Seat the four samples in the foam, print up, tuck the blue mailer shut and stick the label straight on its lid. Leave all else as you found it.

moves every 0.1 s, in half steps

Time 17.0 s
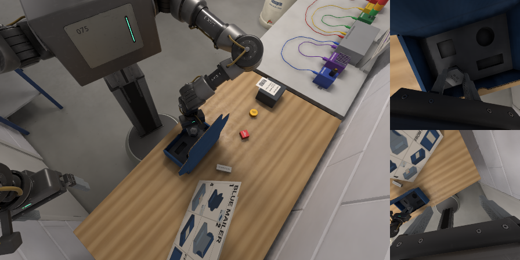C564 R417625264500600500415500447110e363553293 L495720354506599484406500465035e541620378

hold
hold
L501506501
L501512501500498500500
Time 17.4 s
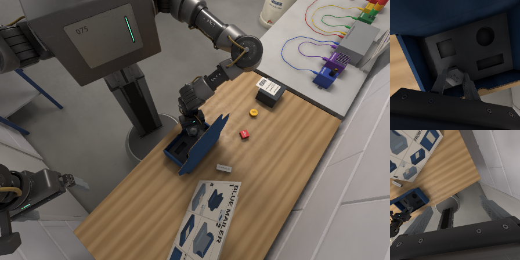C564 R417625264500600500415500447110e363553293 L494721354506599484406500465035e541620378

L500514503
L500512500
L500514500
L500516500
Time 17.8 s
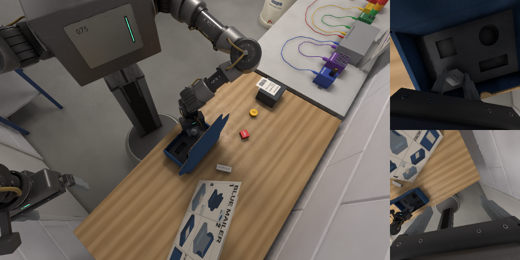C564 R417625264500600500415500447110e363553293 L495725354506599484407500464035e541623379

L499512501
L500508500
hold
hold
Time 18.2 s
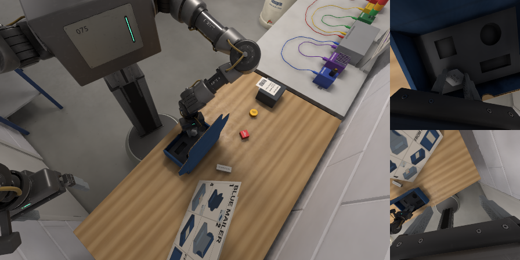C564 R417625264500600500415500447110e363553293 L494726354506599484407500464035e541624379

hold
hold
L500500500500500500515
L500498500500500500513
hold
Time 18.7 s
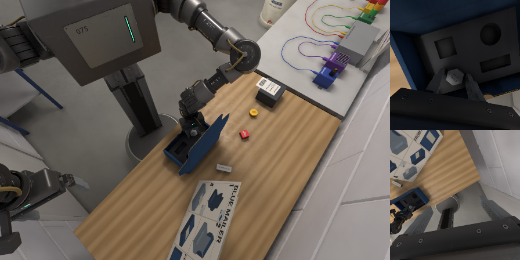C564 R417625264500600500415500447110e363553293 L494726354506599484407500464048e541624379

L500492500
L501470501
L506442506497500500514e510450499
L524426519494500500500
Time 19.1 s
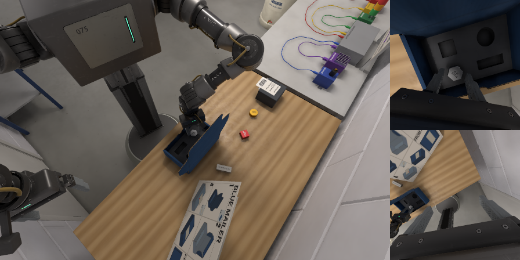C564 R417625264500600500415500447110e363553293 L495718355506598483407500464057e542619379

L551426537492500497500
L580450559487502496500
L601478574483504494500
L614496579480504494500
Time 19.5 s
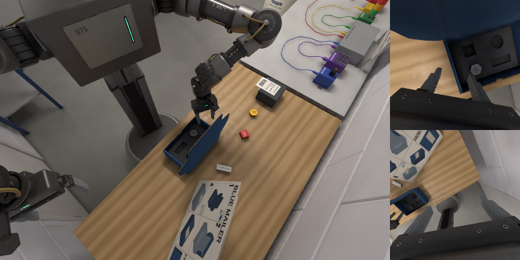C564 R417625263500600500415500447110e363553293 L512709367509596473406499466062e556612398

L620500570479502493500e576516728
L627500541477502491500e542512722
L633498507477504491500e515504687
L632498469477504491500
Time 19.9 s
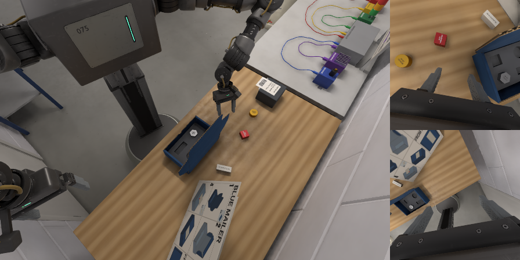C564 R417625264500600500415500447110e363553293 L539709374514590459405499468062e566614441

L625504439479504493500
L604524415484502496500
L580542407490502496500
L547552423e496532431
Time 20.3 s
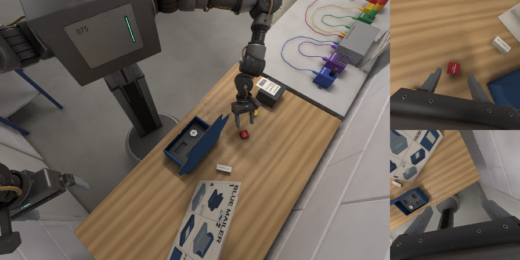C564 R417625264500600500415500447110e363553293 L559715358516585450405500469062e566617443

L517550452e495528443
L502530476497500500500e496518467
L496512493
hold
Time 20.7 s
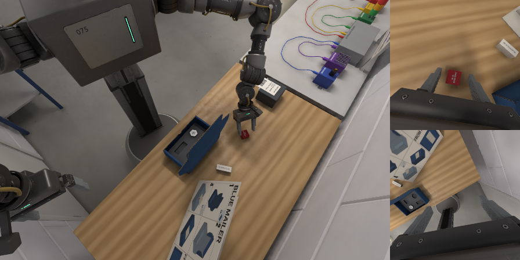C564 R417625264500600500415500447110e363553293 L560720354516585449405500469062e565621436

hold
hold
hold
hold
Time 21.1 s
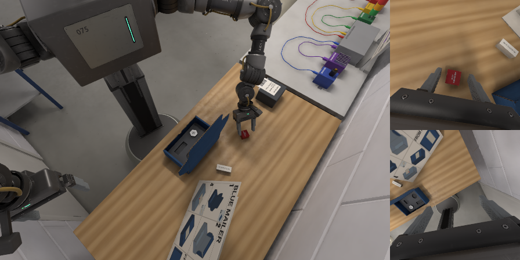C564 R417625264500600500415500447110e363553293 L560721354516585449405500469062e565621436

L497498497
hold
hold
hold
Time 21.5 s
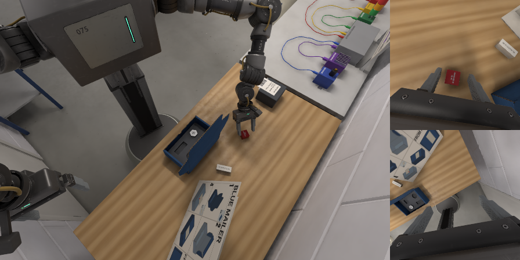C564 R417625264500600500415500447110e363553293 L560720353516585449405500469062e565621436

L501512499
L500522500
L500528500
L500528500
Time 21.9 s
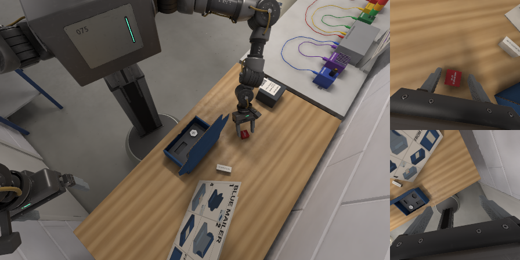C564 R417625264500600500415500447110e363553293 L560724353516585449405500470062e564624435

L500528500
L499526501
L500516500
hold
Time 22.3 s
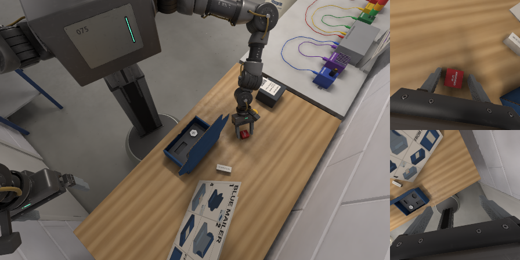C564 R417625264500600500415500447110e363553293 L560729353516585449405500469062e564627433

hold
L500500500500500500464
hold
hold
hold
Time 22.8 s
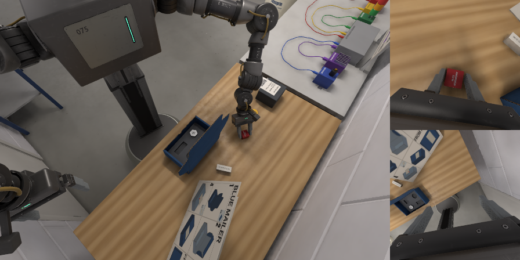C564 R417625264500600500415500447110e363553293 L560729353516585449405500469045e564627433

L499498501
hold
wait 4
L501498501
hold
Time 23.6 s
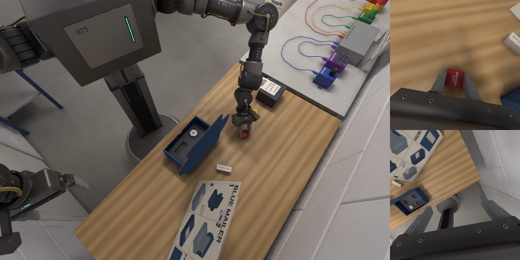C564 R417625264500600500415500447110e363553293 L560729353516585449405500469037e564627433

hold
hold
L499474501
L499446507
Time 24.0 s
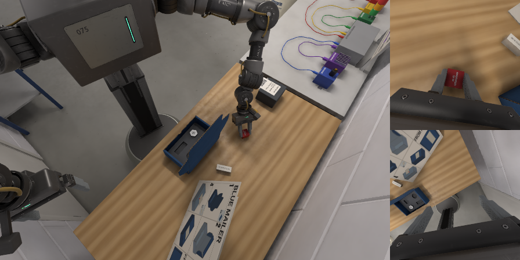C564 R417625264500600500415500447110e363553293 L560726353516585449405500469037e564626434

L493418524501496501500
L484408544501492501500
L461418566503484500500e507452558
L436440577503478500500e502468545
